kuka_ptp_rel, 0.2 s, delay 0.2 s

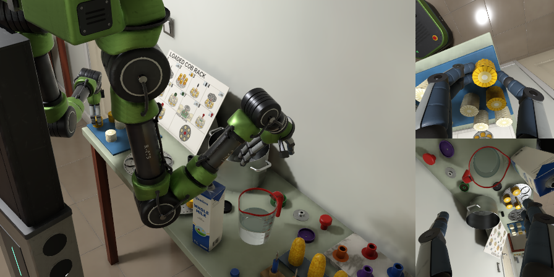R joints 26 -1 138 13 -94 -163, 445 -321 1167, 18 29 -94, -86 50 -1, 126, tips 0 -75 145, 12 74 147, -12 74 147. L joints 40 3 89 -12 -53 -161, 430 533 903, 0 0 -100, 58 81 0, 38, tips 0 29 145, 12 -25 147, -12 -26 147. Torso joints 785. Base. Camera -398 -859 1902, 61 55 -57, 69 -72 3

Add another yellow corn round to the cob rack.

R: PTP_REL {A1 0.07, A2 -0.02, A3 0.03, A4 0.06, A5 -0.01, A6 -0.03}
L: PTP_REL {A1 -1.60, A2 -2.15, A3 6.61, A4 -0.24, A5 -4.68, A6 0.19}
L: GRIP(20.6)
L: SET_index({index_x 0.0, index_y 1.3, index_z 0.3})
